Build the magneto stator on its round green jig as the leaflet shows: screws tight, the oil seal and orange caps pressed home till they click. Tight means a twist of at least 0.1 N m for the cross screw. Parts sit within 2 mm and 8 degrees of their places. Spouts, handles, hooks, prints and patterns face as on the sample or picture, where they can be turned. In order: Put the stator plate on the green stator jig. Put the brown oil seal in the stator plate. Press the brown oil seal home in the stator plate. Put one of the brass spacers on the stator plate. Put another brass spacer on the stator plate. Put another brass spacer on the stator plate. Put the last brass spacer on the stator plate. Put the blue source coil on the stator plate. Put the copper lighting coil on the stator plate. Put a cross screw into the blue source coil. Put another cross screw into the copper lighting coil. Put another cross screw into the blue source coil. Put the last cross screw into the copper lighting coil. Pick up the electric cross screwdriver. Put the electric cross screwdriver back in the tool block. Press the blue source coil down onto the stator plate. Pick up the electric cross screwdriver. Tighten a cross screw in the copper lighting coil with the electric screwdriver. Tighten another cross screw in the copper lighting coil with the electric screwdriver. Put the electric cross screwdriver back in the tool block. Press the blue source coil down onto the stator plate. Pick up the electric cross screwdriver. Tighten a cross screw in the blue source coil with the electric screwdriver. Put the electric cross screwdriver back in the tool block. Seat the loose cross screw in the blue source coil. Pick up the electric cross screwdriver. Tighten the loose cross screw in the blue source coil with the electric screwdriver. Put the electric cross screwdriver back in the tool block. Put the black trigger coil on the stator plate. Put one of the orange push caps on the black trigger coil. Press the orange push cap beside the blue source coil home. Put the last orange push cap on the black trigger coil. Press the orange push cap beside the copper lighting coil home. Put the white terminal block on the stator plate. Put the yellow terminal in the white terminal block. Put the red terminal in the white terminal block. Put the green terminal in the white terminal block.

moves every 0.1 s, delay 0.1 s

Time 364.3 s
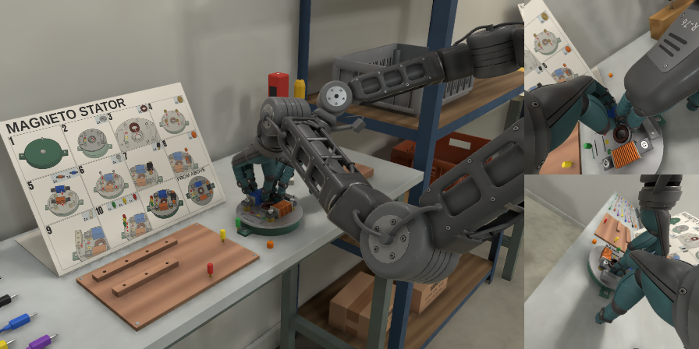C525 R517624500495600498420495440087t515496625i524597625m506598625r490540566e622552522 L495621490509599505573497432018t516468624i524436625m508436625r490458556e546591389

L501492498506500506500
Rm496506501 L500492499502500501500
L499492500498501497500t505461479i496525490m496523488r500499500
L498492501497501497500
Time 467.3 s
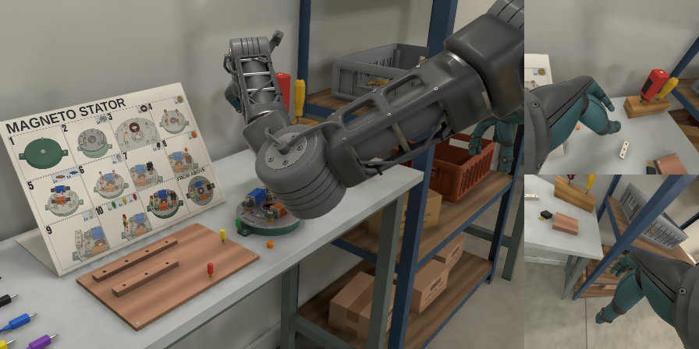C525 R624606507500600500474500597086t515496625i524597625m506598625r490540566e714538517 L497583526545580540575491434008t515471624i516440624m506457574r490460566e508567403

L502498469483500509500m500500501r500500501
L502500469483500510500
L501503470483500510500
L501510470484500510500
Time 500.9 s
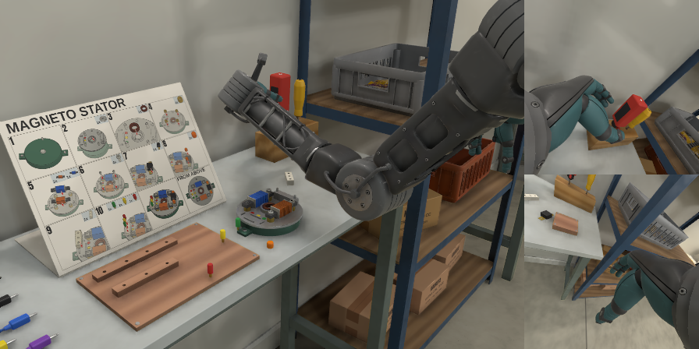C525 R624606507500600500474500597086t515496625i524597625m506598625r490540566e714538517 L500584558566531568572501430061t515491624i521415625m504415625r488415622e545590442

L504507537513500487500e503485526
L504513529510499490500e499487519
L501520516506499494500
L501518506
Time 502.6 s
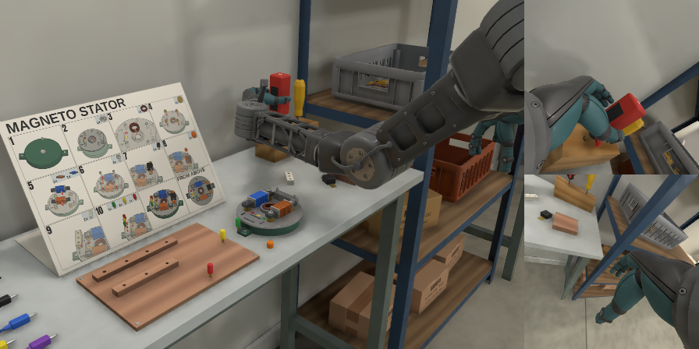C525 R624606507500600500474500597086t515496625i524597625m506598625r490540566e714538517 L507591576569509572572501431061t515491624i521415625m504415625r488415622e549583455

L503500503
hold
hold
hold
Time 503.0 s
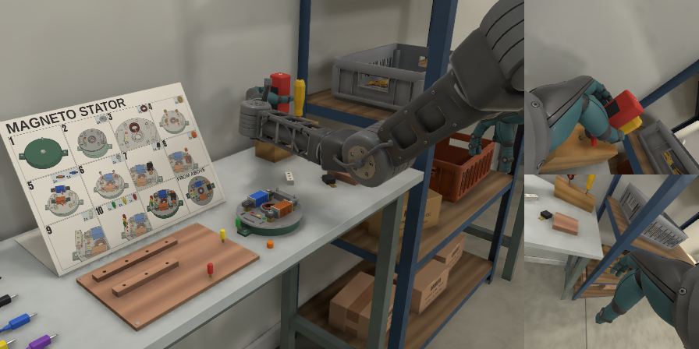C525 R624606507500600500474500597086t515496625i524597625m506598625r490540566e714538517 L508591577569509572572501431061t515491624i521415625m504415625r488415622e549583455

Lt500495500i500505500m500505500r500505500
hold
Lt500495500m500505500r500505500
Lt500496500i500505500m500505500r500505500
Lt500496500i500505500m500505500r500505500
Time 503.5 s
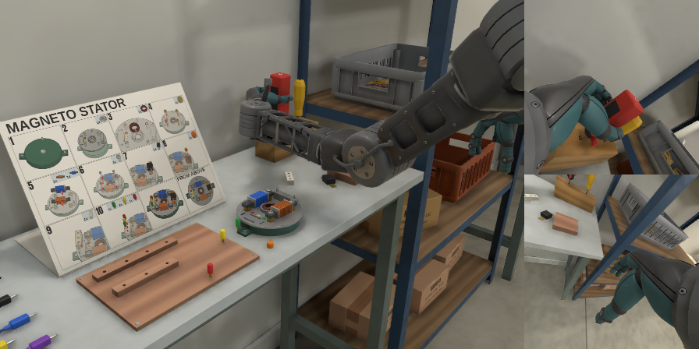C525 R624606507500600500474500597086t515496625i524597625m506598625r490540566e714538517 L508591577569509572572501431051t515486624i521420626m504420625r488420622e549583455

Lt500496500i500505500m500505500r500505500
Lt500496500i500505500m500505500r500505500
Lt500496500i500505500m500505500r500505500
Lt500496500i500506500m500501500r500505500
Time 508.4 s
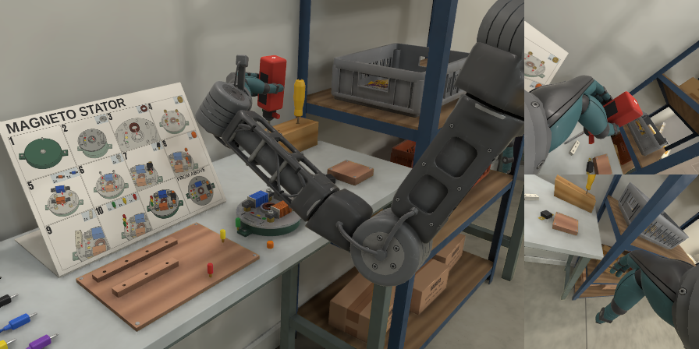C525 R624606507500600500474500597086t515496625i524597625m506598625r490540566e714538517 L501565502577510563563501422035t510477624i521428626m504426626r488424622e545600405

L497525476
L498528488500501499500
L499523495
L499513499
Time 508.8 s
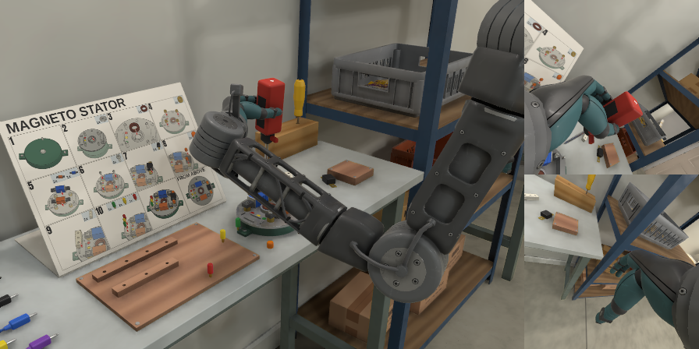C525 R624606507500600500474500597086t515496625i524597625m506598625r490540566e714538517 L500576495578509562562501422035t510477624i521428626m504426626r488424622e550602401

hold
Lt508457481
hold
hold
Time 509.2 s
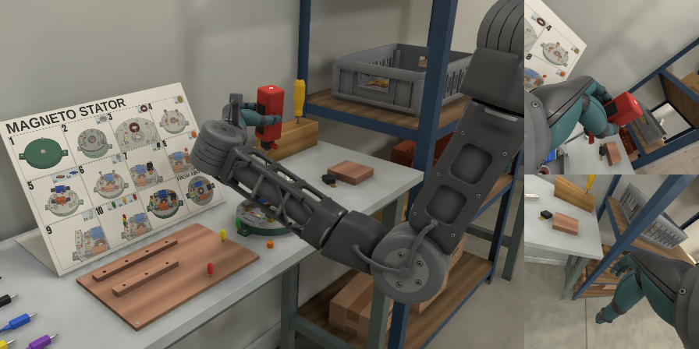C525 R624606507500600500474500597086t515496625i524597625m506598625r490540566e714538517 L500577495578509562562501421035t511477624i521428626m504426626r488424622e550602400

hold
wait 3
L500498500496500498500
L500496499493500496500
L500497499494500497500
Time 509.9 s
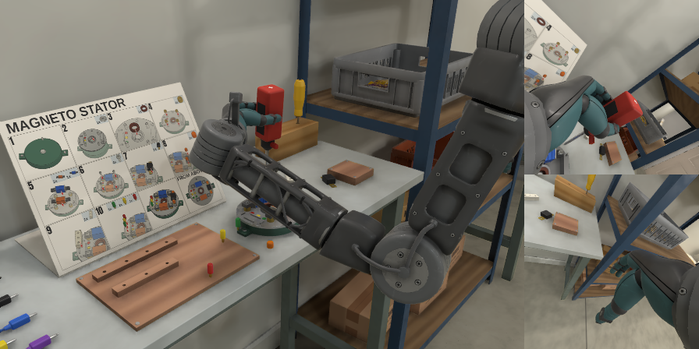C525 R624606507500600500474500597086t515496625i524597625m506598625r490540566e714538517 L500577495578510561562497421035t511477624i521427626m504426626r488424622e548601399

hold
hold
hold
hold
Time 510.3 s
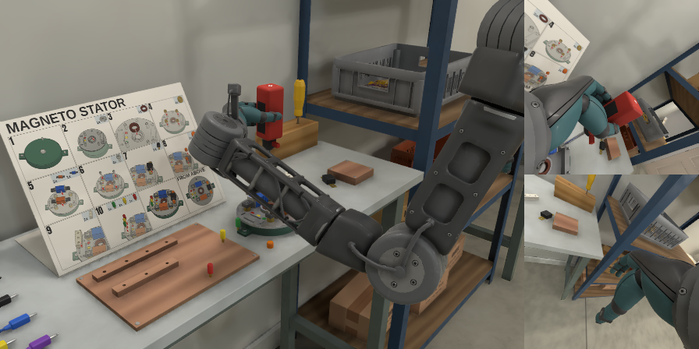C525 R624606507500600500474500597086t515496625i524597625m506598625r490540566e714538517 L500576495579511561562493422035t511477624i521427626m504426626r488424622e548601399

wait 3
L500500500
L500501500t508457480r499505499
L500503500
L499503500
L499504500
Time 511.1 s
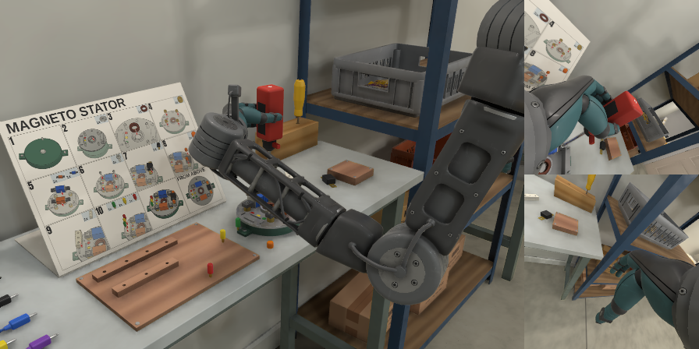C525 R624606507500600500474500597086t515496625i524597625m506598625r490540566e714538517 L500577495579511561562493422035t511477624i521427626m504426626r488424621e548601399

L500505500
L500505500
L500507500
hold
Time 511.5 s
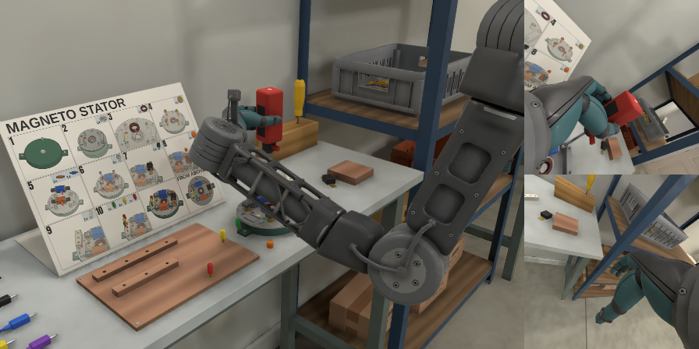C525 R624606507500600500474500597086t515496625i524597625m506598625r490540566e714538517 L499579495578511561562494422035t513477624i521427626m505426626r488424621e549601399

hold
hold
hold
L502505499
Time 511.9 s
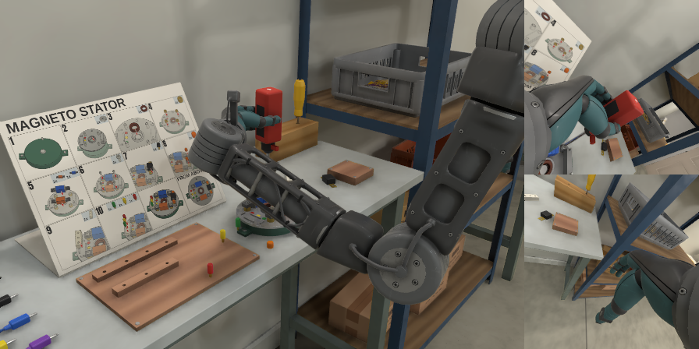C525 R624606507500600500474500597086t515496625i524597625m506598625r490540566e714538517 L499579495578511561562495422035t513477624i522427626m505426626r488424621e549602399

L502504499
hold
hold
Lt504456480r500505500
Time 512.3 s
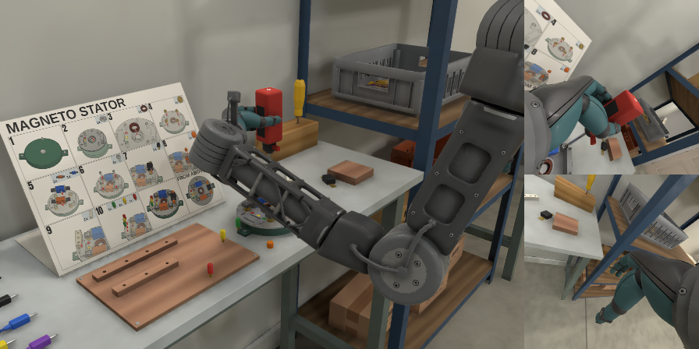C525 R624606507500600500474500597086t515496625i524597625m506598625r490540566e714538517 L499579495578511561562494422035t513477624i521427626m505426626r488424621e549602399

hold
hold
hold
hold
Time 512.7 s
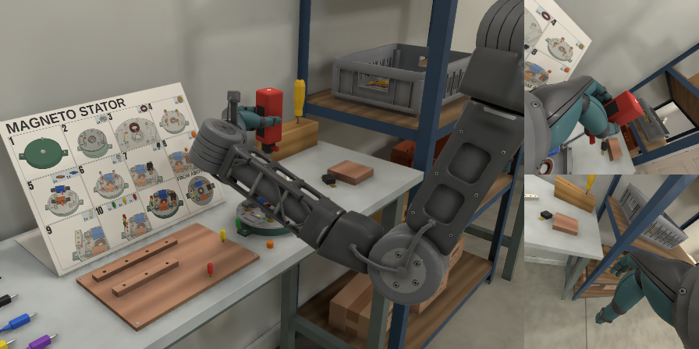C525 R624606507500600500474500597086t515496625i524597625m506598625r490540566e714538517 L499579495578511561562494422035t512477624i521427626m505426626r488424622e549602399

hold
hold
hold
hold
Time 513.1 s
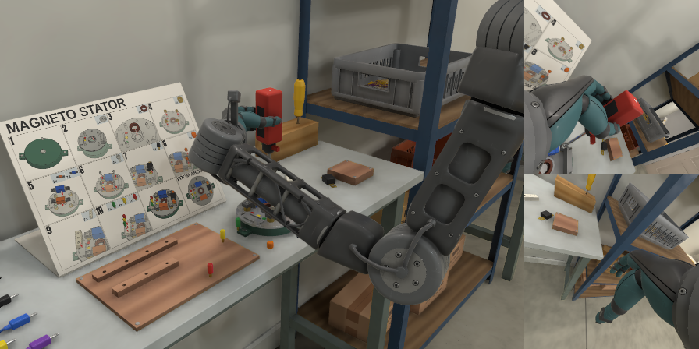C525 R624606507500600500474500597086t515496625i524597625m506598625r490540566e714538517 L499579495578511561562494422035t512477624i521427626m505426626r488424622e549602399

L501504500t505457480m499515495r501506499
hold
hold
L501504499
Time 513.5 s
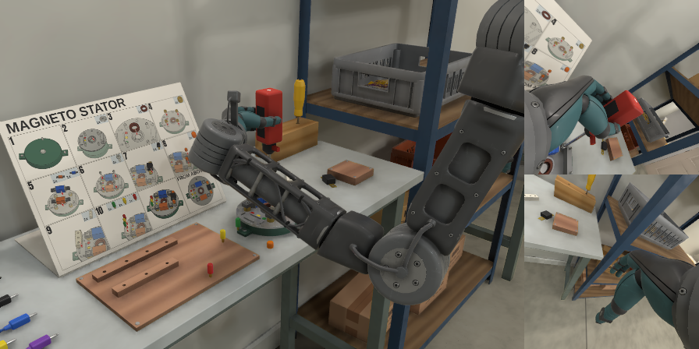C525 R624606507500600500474500597086t515496625i524597625m506598625r490540566e714538517 L499579495578511561562494422035t513477624i521427626m504426626r488425622e549602399

hold
hold
hold
hold
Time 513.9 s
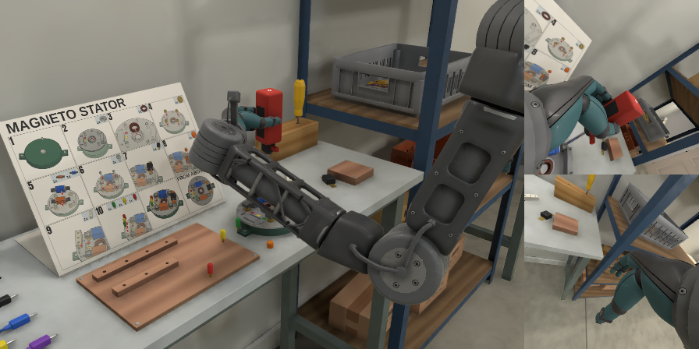C525 R624606507500600500474500597086t515496625i524597625m506598625r490540566e714538517 L499579495578511561562494422035t512477624i521428626m504426626r488424622e549602399

hold
hold
hold
L501504499
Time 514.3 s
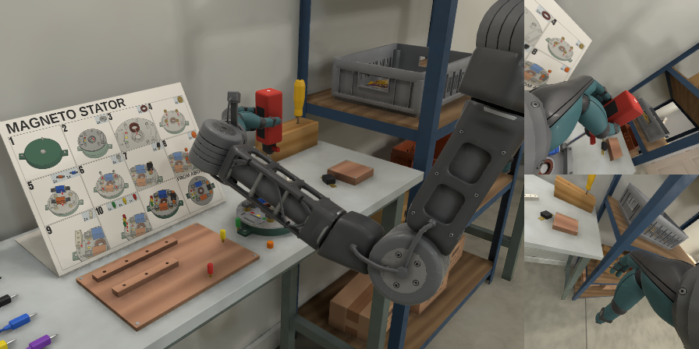C525 R624606507500600500474500597086t515496625i524597625m506598625r490540566e714538517 L499579495578511561562494422035t512477624i521427626m504426626r488424622e549602399

Lt504456480i499527491r500506499
hold
L501504500
hold
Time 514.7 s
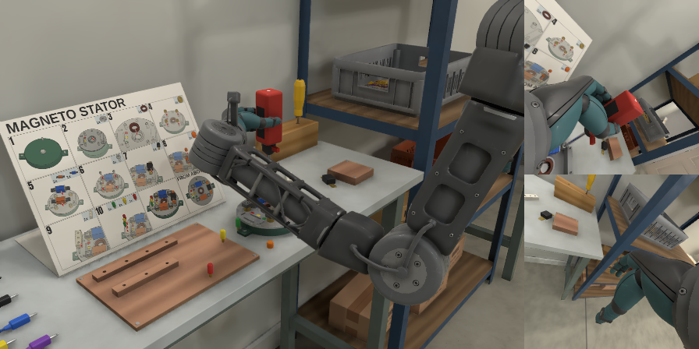C525 R624606507500600500474500597086t515496625i524597625m506598625r490540566e714538517 L499579495578511561562494422035t512477624i521427626m504426626r488425622e549602399

hold
hold
hold
hold
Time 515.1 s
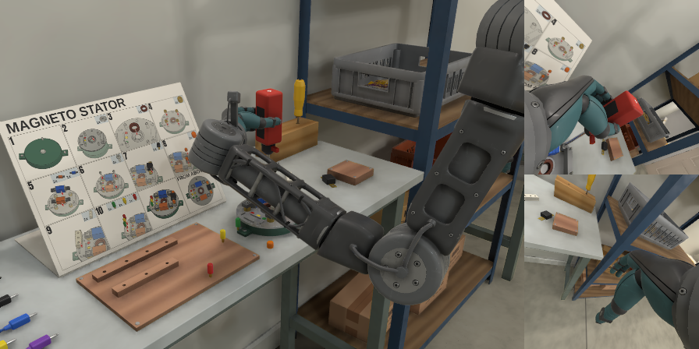C525 R624606507500600500474500597086t515496625i524597625m506598625r490540566e714538517 L499579495578511561562494422035t512477624i521427626m504426626r488424622e549602399

hold
L501504499
hold
hold
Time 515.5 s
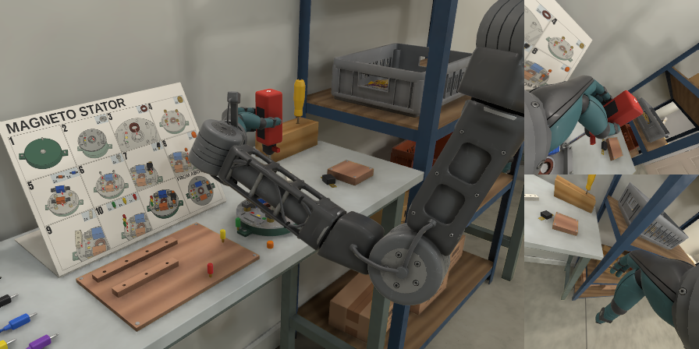C525 R624606507500600500474500597086t515496625i524597625m506598625r490540566e714538517 L499579495578511561562494422035t512477624i521427626m504426626r488425622e549602399

hold
hold
L501504500
hold
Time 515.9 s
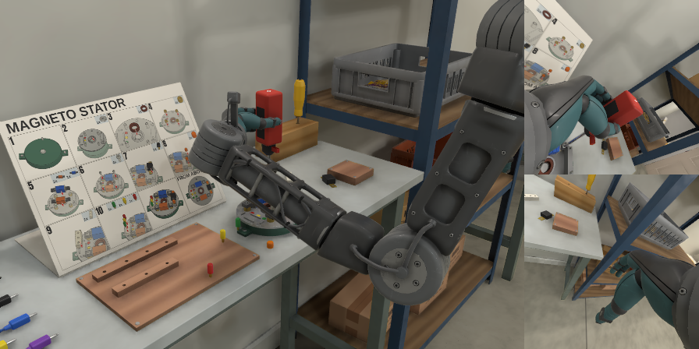C525 R624606507500600500474500597086t515496625i524597625m506598625r490540566e714538517 L499579495578511561562494422035t512477624i521427626m504426626r488425622e549602399

hold
L501504499
hold
Lt503457480m501515496
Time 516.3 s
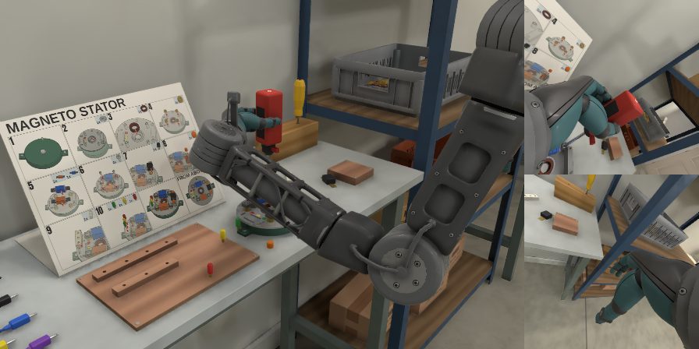C525 R624606507500600500474500597086t515496625i524597625m506598625r490540566e714538517 L499579495578511561562494422035t512477624i521427626m504426626r488425622e549602399

hold
hold
hold
L501505500
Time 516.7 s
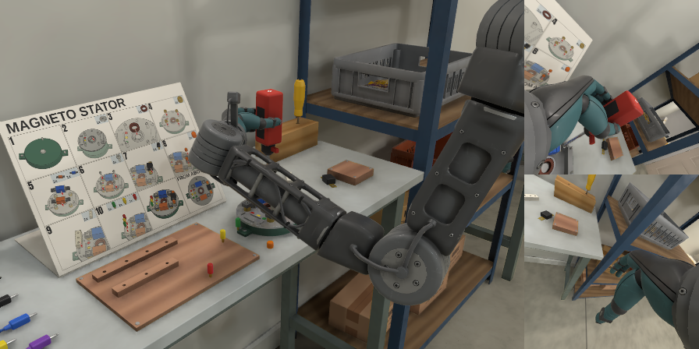C525 R624606507500600500474500597086t515496625i524597625m506598625r490540566e714538517 L499579495578511561562494422035t512477624i521427626m505426626r488425622e549602399

hold
hold
hold
hold
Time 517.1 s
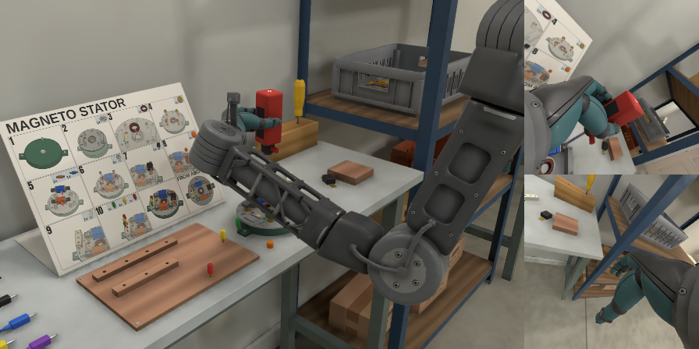C525 R624606507500600500474500597086t515496625i524597625m506598625r490540566e714538517 L499580495578511561562494422035t512477624i522427626m505426626r488424622e549602399

hold
hold
hold
hold
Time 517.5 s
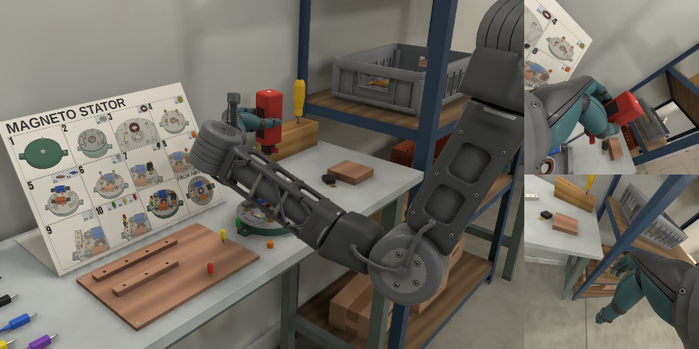C525 R624606507500600500474500597086t515496625i524597625m506598625r490540566e714538517 L499580495578511561562494422035t512477624i522427626m505426626r488424622e549602399

hold
hold
Lt503456479
hold
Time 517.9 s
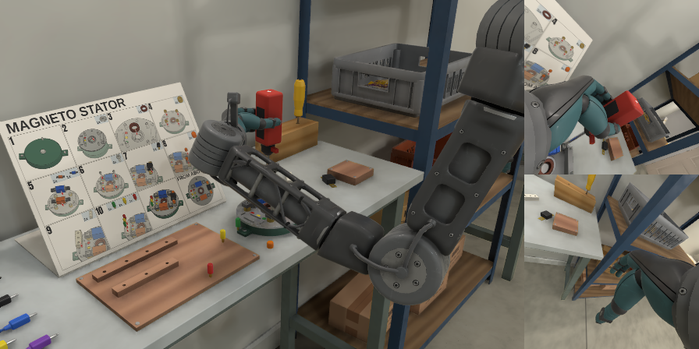C525 R624606507500600500474500597086t515496625i524597625m506598625r490540566e714538517 L499580495578511561562494422035t512477624i522427626m505426626r488424622e549602399

hold
hold
hold
hold
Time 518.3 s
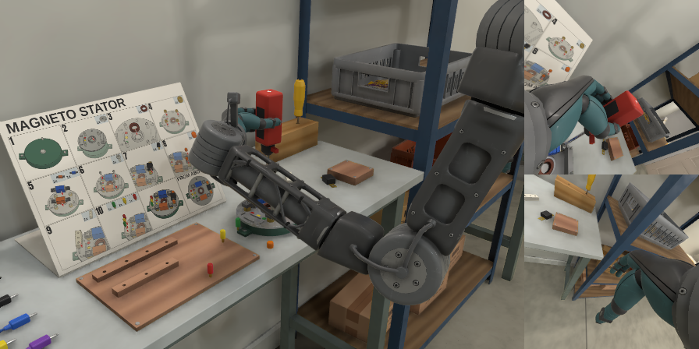C525 R624606507500600500474500597086t515496625i524597625m506598625r490540566e714538517 L499580495578511561562494422035t512477624i522427626m505426626r488424622e549602399

hold
hold
hold
hold
